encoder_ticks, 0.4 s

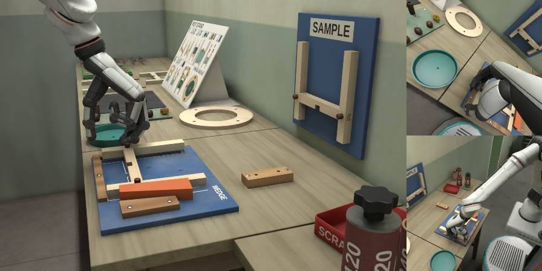R joints -53 20 110 -36 45 55, 407 424 56, -30 -2 -95, 95 6 -30, 54, tips 22 29 176, 34 104 178, 9 104 178, -14 57 94, -30 56 85. Torso joints 501. Base. Camera 392 -500 362, 24 91 -33, 97 -26 -2
1442,2280,3301,1639,2564,2675,54,22,29,176,34,104,178,9,104,178,-14,57,94,-30,56,85,501,0,0,2048

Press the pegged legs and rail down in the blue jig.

1447,2272,3314,1639,2559,2673,54,22,29,176,34,104,178,9,104,178,-14,57,94,-30,55,85,501,0,0,2048
